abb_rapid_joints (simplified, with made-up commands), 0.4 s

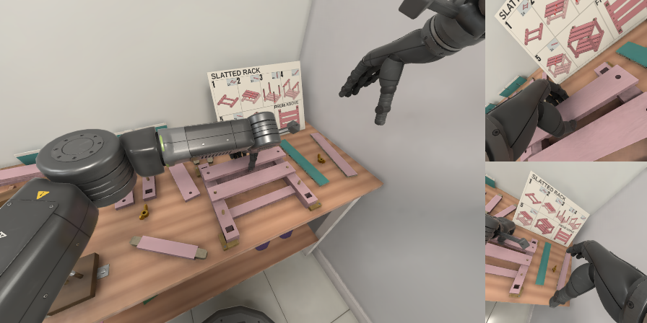R joints 128 68 -78 109 -92 95 -140, 466 -328 1088, 0 0 -100, 100 0 0, 96, tips 15 -12 123, 21 106 124, 4 106 125, -13 107 122, -28 104 102. L joints 101 -5 -94 73 55 -87 94, 574 -113 840, 1 -2 -100, -97 -24 0, 44, tips 15 -17 124, 21 -77 126, 4 -77 125, -12 -77 121, -27 -73 110. Torso joints 179. Base. Camera 164 -18 1262, 69 -14 -71, -17 -99 3
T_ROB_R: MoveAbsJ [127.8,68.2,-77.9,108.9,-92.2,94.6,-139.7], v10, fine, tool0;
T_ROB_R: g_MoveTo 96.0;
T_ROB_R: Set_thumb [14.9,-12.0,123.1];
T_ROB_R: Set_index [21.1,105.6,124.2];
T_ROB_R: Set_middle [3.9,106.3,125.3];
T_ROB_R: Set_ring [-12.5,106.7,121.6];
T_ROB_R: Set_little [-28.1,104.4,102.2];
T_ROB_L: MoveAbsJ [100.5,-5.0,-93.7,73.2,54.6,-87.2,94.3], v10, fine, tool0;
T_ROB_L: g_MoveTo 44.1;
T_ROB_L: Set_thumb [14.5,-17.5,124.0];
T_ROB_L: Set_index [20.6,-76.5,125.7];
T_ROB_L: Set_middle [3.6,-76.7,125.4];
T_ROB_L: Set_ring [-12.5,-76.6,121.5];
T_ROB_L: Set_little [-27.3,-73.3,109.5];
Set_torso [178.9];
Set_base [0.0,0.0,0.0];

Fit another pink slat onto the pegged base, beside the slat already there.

T_ROB_R: MoveAbsJ [127.9,68.2,-77.8,108.9,-92.1,94.7,-139.8], v10, fine, tool0;
T_ROB_L: MoveAbsJ [98.3,-4.9,-92.6,73.0,52.0,-87.7,93.8], v30, fine, tool0;
T_ROB_L: g_MoveTo 29.5;
T_ROB_L: Set_thumb [15.5,-40.5,119.0];
T_ROB_L: Set_index [20.2,-63.6,123.4];
T_ROB_L: Set_middle [3.9,-70.1,124.1];
T_ROB_L: Set_ring [-12.5,-74.6,121.5];
T_ROB_L: Set_little [-27.2,-73.1,109.5];
